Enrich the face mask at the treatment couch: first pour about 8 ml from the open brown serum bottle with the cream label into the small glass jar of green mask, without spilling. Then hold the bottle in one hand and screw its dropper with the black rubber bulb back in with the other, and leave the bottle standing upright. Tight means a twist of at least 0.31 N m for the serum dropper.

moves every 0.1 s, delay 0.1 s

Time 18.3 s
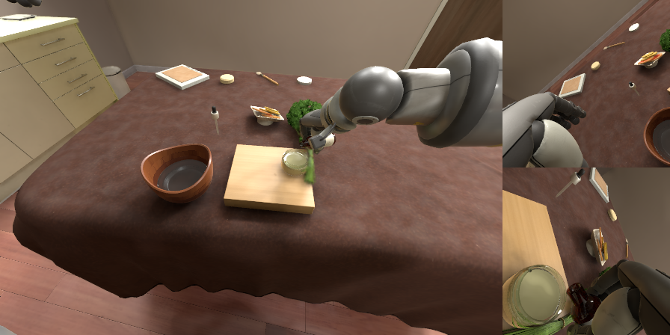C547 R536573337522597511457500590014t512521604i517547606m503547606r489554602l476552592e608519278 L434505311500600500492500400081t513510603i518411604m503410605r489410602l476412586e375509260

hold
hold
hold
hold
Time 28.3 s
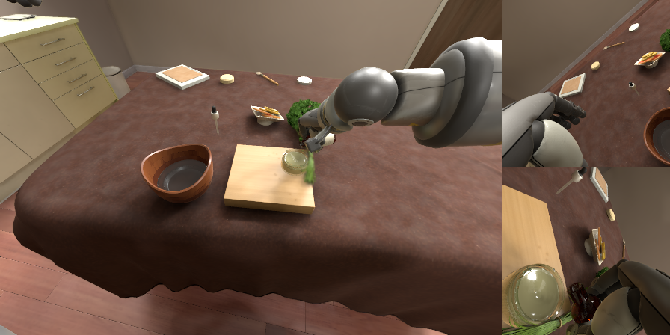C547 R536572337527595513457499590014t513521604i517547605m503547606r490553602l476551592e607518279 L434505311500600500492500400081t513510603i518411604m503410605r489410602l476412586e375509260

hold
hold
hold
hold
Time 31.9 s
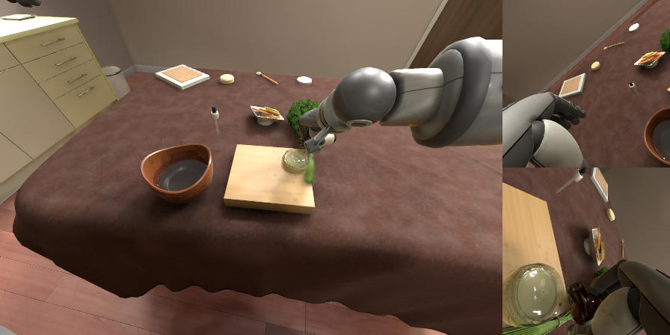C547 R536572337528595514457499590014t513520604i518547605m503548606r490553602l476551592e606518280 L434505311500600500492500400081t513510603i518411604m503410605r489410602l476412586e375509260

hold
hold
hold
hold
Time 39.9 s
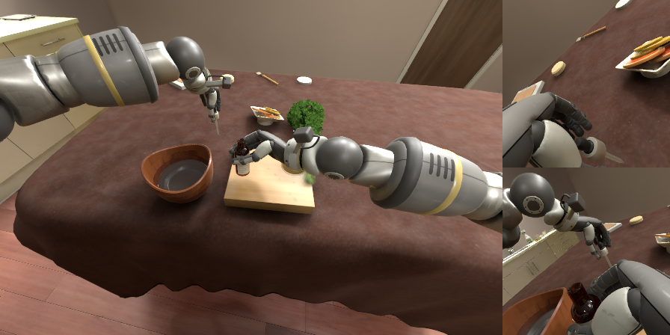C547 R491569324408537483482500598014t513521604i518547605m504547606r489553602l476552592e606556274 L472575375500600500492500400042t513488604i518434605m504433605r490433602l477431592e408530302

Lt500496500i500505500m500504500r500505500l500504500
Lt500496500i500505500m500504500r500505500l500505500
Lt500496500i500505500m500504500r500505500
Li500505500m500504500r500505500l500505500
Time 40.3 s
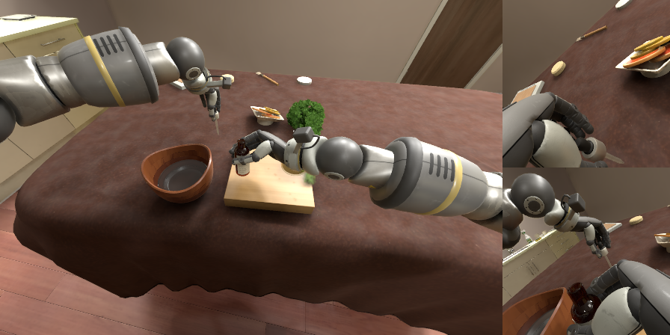C547 R491569324408537483482500598014t513521604i518547605m504547606r489553602l476552592e606556274 L472575376500600500492500400031t513483604i518440605m504438605r490439602l477437592e408530302

Lt500496500i500505500m500504500r500505500l500505500
Rt500509499 Lt500496500i500505500m500504500r500505500l500505500
Lt500496500i500505500m500504500r500505500l500505500
Lt500496500i500506500m500504500r500505500l500505500
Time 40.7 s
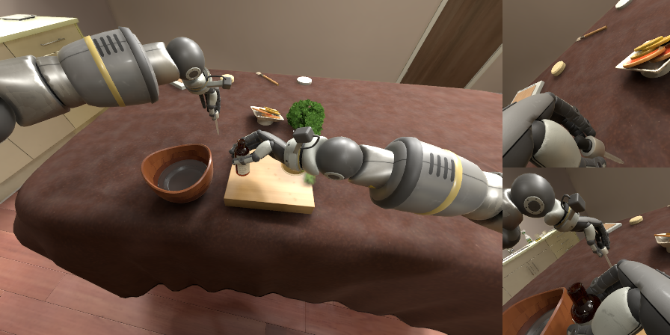C547 R491569324408537483482500598014t513521604i518547605m504547606r489553602l476552592e606556274 L472575376500600500492500400022t513479604i518446606m504444605r490446602l477443592e408530302

Lt500501500i500500499m500504501r500505500l500505500
Li500500499m500504500r500505500l500505500
Lm500505500r500505500l500505500
Lt500497500m500501500r500501500l500502500
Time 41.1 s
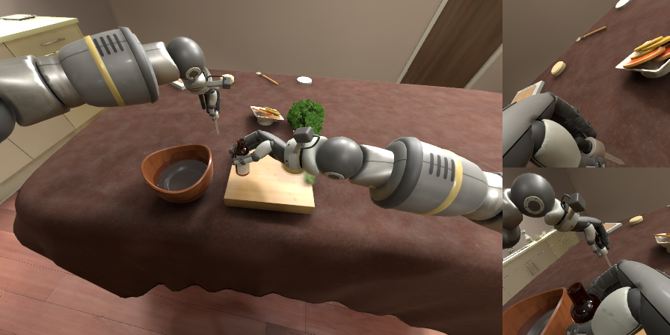C547 R491569324408537483482500598014t513520605i518547605m504547606r489553602l476551592e606556274 L472575376500600500492500400020t513480605i518447605m504448605r490452602l477450592e408530302

Lt500490498i500503499m500501499
Lt501484496i500506498m500502498
Lt501484495i500508498m500504498
Lt500490498i500505499
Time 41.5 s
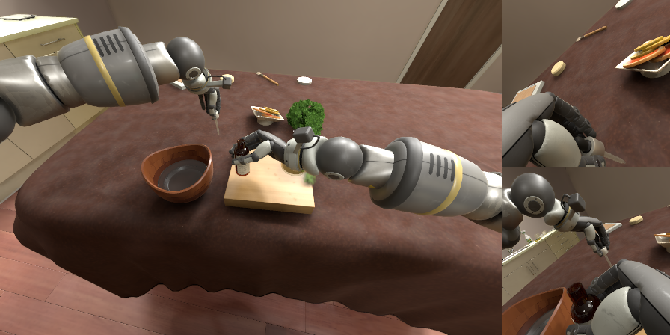C547 R491569324408537483482500598014t513520605i518547605m504547606r489553602l476551592e606556274 L472575376500600500492500400017t513477604i518447605m503447605r490452602l477451592e408530302

Lt500492498i499506499
hold
Lt500491498
Rt500511498 L500499500
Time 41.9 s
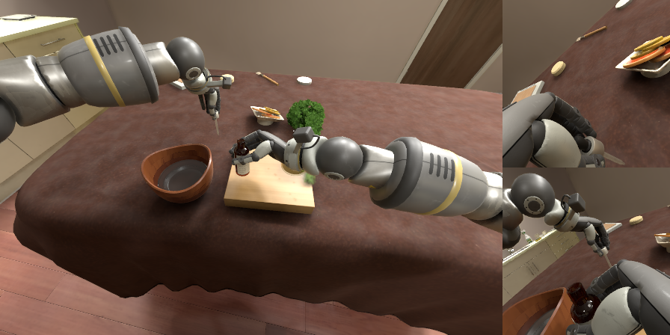C547 R491569324408537483482500598014t513520605i518547605m504547606r489553602l476551592e606556274 L472575376500600500492500400017t513477604i518447605m503447605r490452602l477451592e408530302

R500500500501500500500t500515496i500494498m500496498 L500492500e498493499
R500500500502500499500 L500482500
R500500500502500499500i499493498 L500468499501500499500
R499499500502500499500r500498499 L500457498
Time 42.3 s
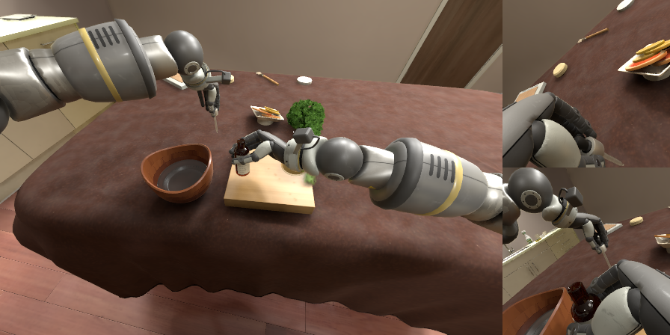C547 R491569324409538484482499598012t513522604i518547605m504547606r489553602l476552592e606556274 L472570375500600500492500400017t513477604i517448605m503447605r490452602l477451592e408526301

R499499499502500499500t499512497i499492497 L502451495e501477499
L505450490e502474498
R501500500 L509456478
L513463467
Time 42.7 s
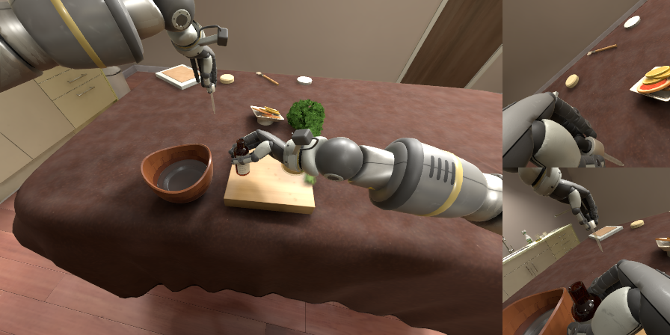C547 R491568324409539485482497598012t513522604i517547605m504547606r489553601l476552592e606556274 L474548372501600501492501400017t513477604i517448605m503447605r490452602l477451592e408516300

R500500500 L517471460
L519477457
L519481454e500484496
L519486453e502484497
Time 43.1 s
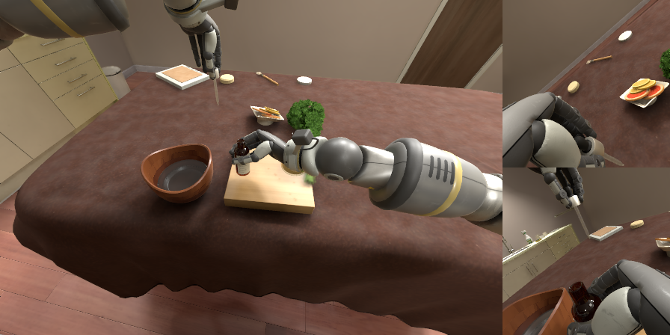C547 R491569324409539485482497598012t513522604i517547605m504547606r489553601l476552592e606557274 L481537354501600501492501400017t513477604i517448605m503447605r490452602l477451592e407509298

L520492452e505487499
L521497452
L520500456t500489497i500506498
L517503461t500490498i500505498
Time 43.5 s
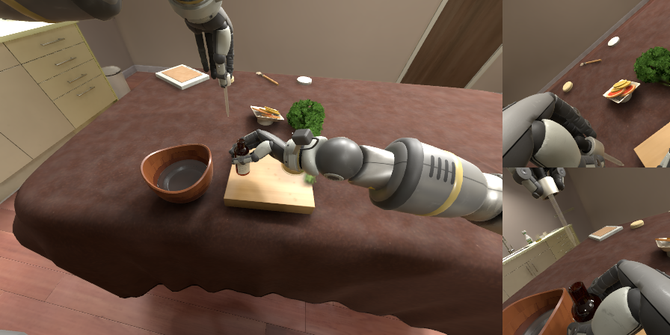C547 R491569324409539485482497598012t513522604i517547605m504547606r489553601l476552592e606556274 L490533333501600501492501400017t513477604i517448605m503447605r490452602l477451592e410505298

L511506474
L506508486
Ri500494498l501498500 L502506494
L501502498
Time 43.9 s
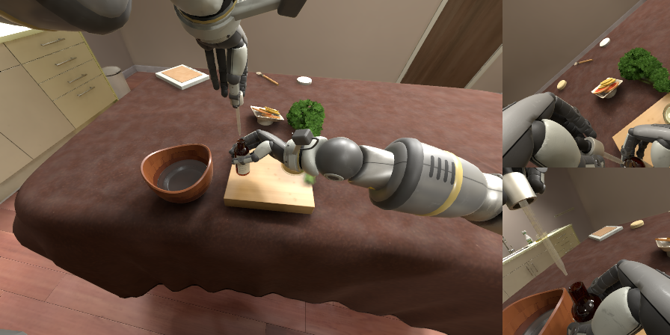C547 R491569324409539485482497598012t513522604i517547605m504547606r489553601l476552592e606557274 L494536323501600501492501400017t512477605i518448605m503447605r490452602l477451592e412504300

hold
hold
L500503504498501501500
Rl501497499 L500507506497501502500
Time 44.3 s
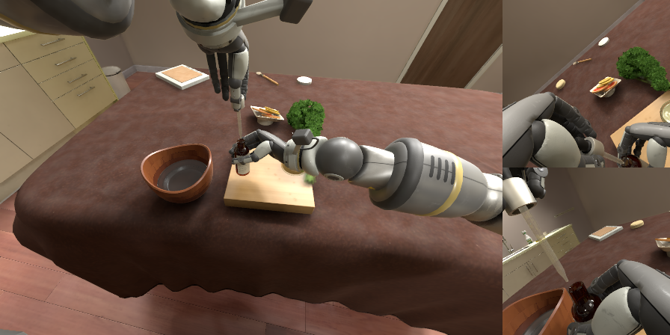C547 R491569324409539485482497598012t513522604i518547605m504547606r489553601l476551592e606556274 L494536323501600501492501400017t512477605i518448605m503447605r490452602l477451592e413505300

L501511506497500501500
L501515504e500504501
L500520501
L499524499
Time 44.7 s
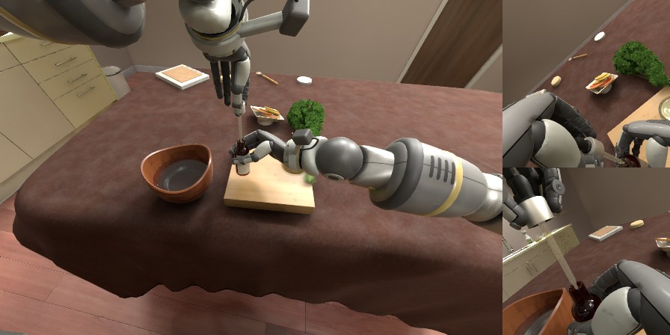C547 R491569324409539485482497598012t513522604i518547605m504547606r489553601l476551592e606556274 L494542325499600497492497400017t512477605i518448605m503447605r490452602l477451592e413507301

L500526499
L500524500
L500519499
Rt501515496i500492497m500495498r501500500l501499500 L500513499
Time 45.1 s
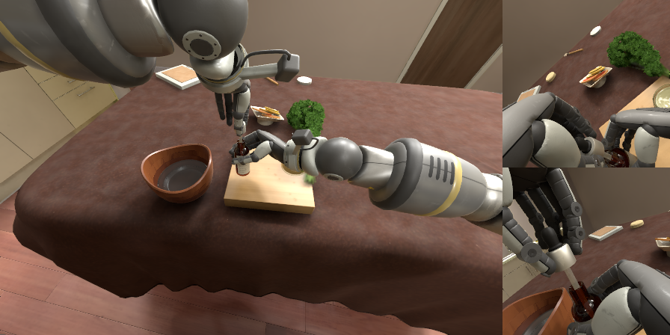C547 R491569324409539485482497598012t513522604i518547605m504547606r489553601l476551592e606556274 L494553325499600497492497400017t512477605i518448605m503447605r490452602l477451592e412513302

hold
hold
L500500500
hold
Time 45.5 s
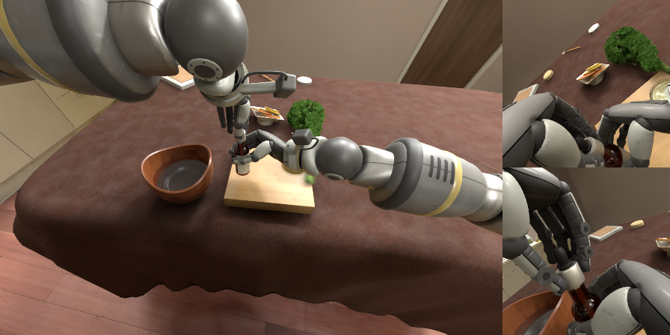C547 R491569324409539485482497598011t514523604i518546605m503547606r490554602l476551592e606556274 L494555325499600497492497400017t512477605i518448605m503447605r490452602l477451592e412514302

hold
L500501500
L500503499
L500504499t502490497
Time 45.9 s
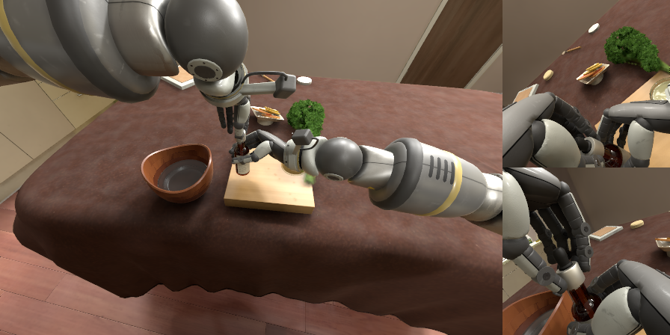C547 R491569324409539485482497598011t514523604i518547605m503547606r490554602l476551592e606557274 L494555325499600497492497400017t512477605i518448605m503447605r490452602l477451592e412514302

L500505500
L501507500
L500508499
L500506499t501489497i499506498
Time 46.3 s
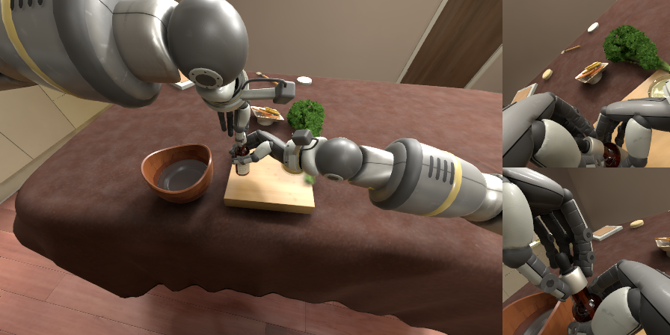C547 R491569324409539485482497598011t513523604i518546605m503547606r490554602l476552592e606557274 L495557325500600497492497400017t513477604i518448605m503447605r490452602l477451592e412516303

Lt501488497i499507498
L500503500t501486496i500508497m500505498
Lt500491498i500506499m500504499
hold
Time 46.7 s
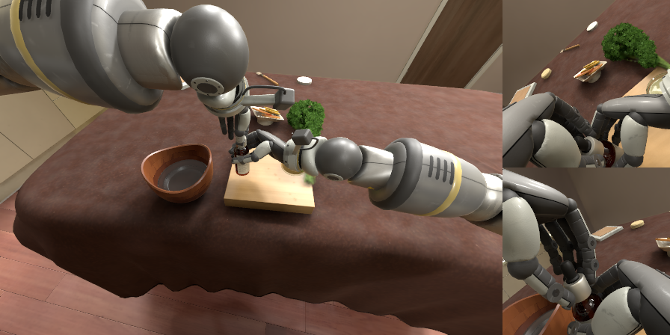C547 R491569324409539485482497598011t513523604i518547605m503547606r490554602l476551592e606557274 L495559325499600497492497400017t513477604i518448605m503448605r490452602l477451592e413516303

Lt500489498
Lt500487497i499507498
Lt500486496m501504498
Lt500486496i500508497
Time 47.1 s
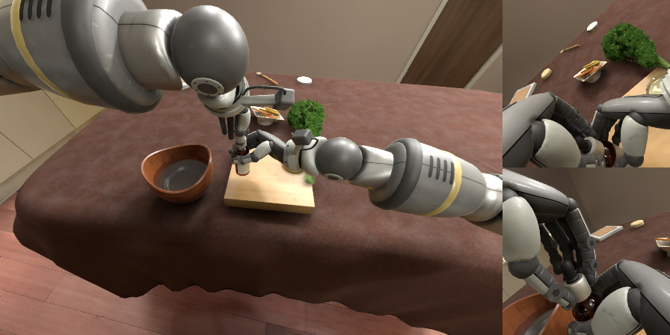C547 R491569324409539485482497598011t513523604i518547605m503547606r490554602l476551592e606557274 L495559325499600497492497400017t513477605i517448605m503448605r490452602l477451592e413516303

hold
hold
Lt500491497i499505498m500503499
Lt500489497i499506498m500504499
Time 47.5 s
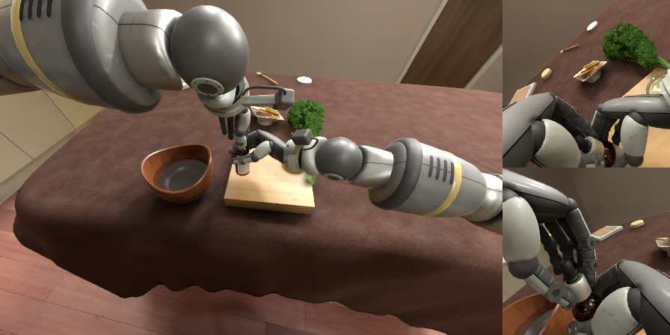C547 R491569324409539485482497598011t514523604i518547605m503547606r490554602l476551592e606557274 L494559325499600497492497400017t513477604i518448605m504448605r490452602l477451592e413516303

Lt500487497
Lt500490498i500505499m500503499
Lt500489497i500506498m500504499
Lt500487497i500507498
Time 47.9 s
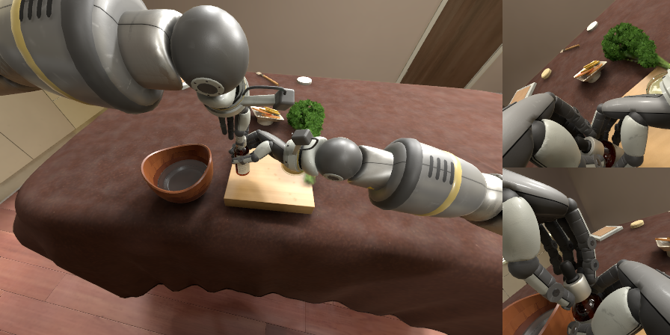C547 R491569324409539485482497598011t514523604i518547605m503547606r490554602l476551592e606557274 L495559325499600497492497400017t513477604i518448605m503448605r490452602l477451592e413516303

Lt500486496i500508497m500505498
Lt500488497i499507498
Lt500486496i499508498
Lt499491498i499505499m501503499
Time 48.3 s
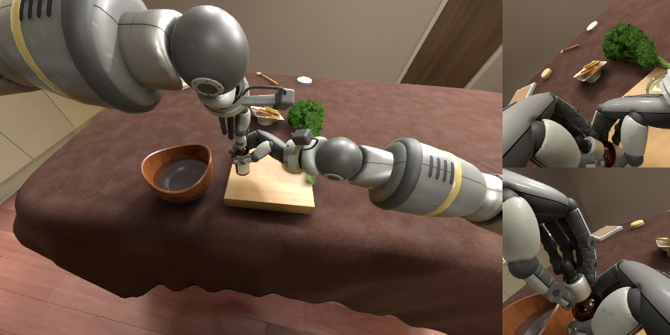C547 R491569324409539485482497598011t514523604i518547605m503547606r490554602l476551592e606557274 L494559325499600497492497400017t513477604i517448605m503448605r490452602l477451592e413516303

Lt499489497i500506498
Lt500487497i500507498m500504499
Lt500486496i500508497
Lm500505498
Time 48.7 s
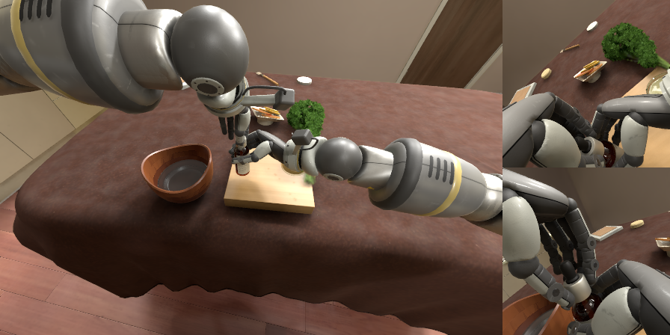C547 R491569324409539485482497598011t514523604i518547605m503547606r490554602l476551592e606557274 L495559325499600497492497400017t513477605i518448605m503448605r490452602l477451592e413516303

hold
hold
hold
hold
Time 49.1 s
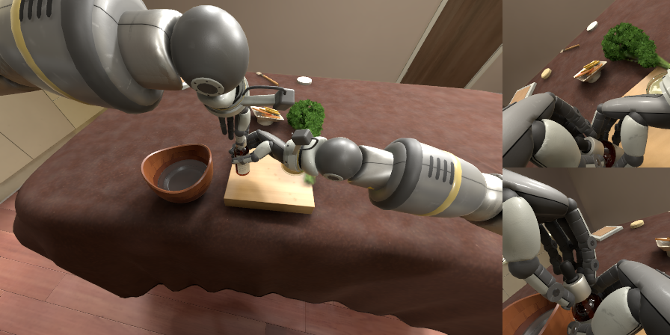C547 R491569324409539485482497598011t514523604i518547605m503547606r490554602l476551592e606557274 L494559325499600497492497400017t513477605i518448605m503448605r490452602l477451592e413516303

hold
hold
hold
hold
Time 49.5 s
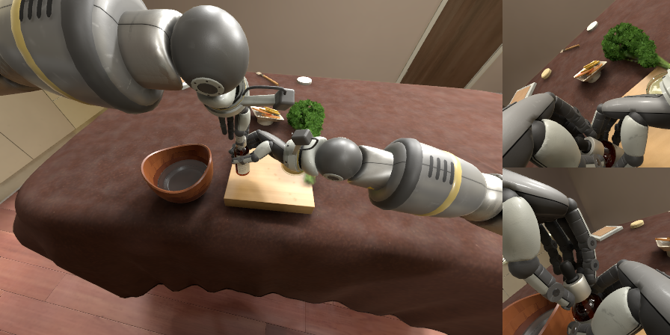C547 R491569324409539485482497598011t514523604i518547605m503547606r490554602l476551592e606557274 L495559325499600497492497400017t513477605i518448605m503448605r490452602l477451592e413516303

hold
hold
hold
hold
